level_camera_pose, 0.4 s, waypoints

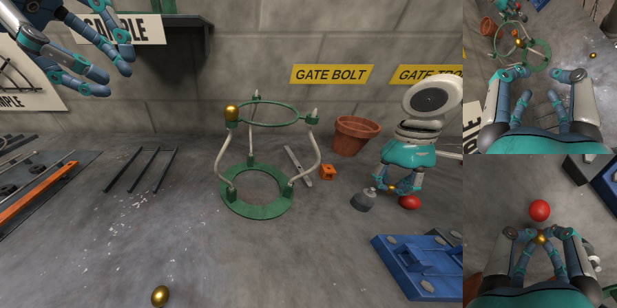R 397 295 256, 14 98 -15, -99 15 5, 16, tips 0 -15 121, 15 0 121, 0 15 122, -15 0 122. L -147 33 212, 65 76 4, 11 -5 -99, 43, tips 0 28 123, 28 0 123, 0 -28 123, -28 0 123. Base. Head 3 37. Camera 331, 0 60 80, 100 0 0
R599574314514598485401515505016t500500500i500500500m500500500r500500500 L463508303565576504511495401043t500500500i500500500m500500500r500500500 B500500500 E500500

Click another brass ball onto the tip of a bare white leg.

R584539321518598496408515464002t500535467i456500450m500456448r543500448
